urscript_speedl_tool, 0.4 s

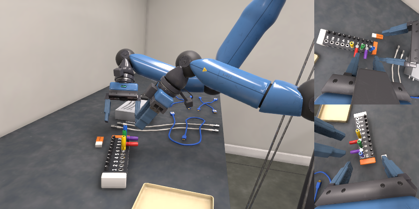R -101 284 731, 3 82 -57, -100 -2 -7, 88. L -34 262 671, -58 82 5, -7 -11 99, 43. Camera 375, 2 30 96, 100 -6 0

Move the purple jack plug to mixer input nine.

speedl(in_tool([0.001, -0.002, -0.002, 0.00, 0.00, 0.00]), a=5) # right
rq_move(17) # right
speedl(in_tool([0.000, 0.000, 0.000, 0.00, 0.00, 0.00]), a=5) # left
rq_move(140) # left
